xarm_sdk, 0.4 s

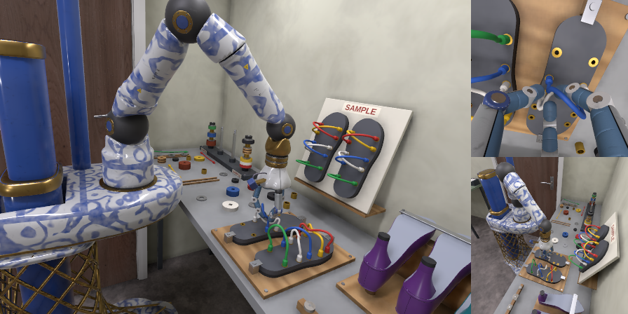R 391 -263 88, 1 -1 -100, 26 96 -1, 14, tips 0 -16 146, 13 8 146, -12 8 146. Base. Camera -50 -770 451, 50 82 -29, 86 -50 9
arm.set_servo_cartesian([390.7, -262.8, 87.6, -179.5, 0.7, 164.7])
arm.set_gripper_position(86)
arm.move_thumb(0.0, -15.9, 146.3)
arm.move_index(12.8, 7.6, 145.9)
arm.move_middle(-12.5, 7.9, 145.8)
base.move(0.0, 0.0, 0.0)

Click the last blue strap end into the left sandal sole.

arm.set_servo_cartesian([380.6, -196.9, 149.4, -174.4, 2.5, 168.2])
arm.set_gripper_position(128)
arm.move_thumb(0.0, -18.7, 146.8)
arm.move_index(16.2, 9.5, 146.6)
arm.move_middle(-16.3, 9.7, 146.8)
base.move(-0.1, 0.1, 0.0)
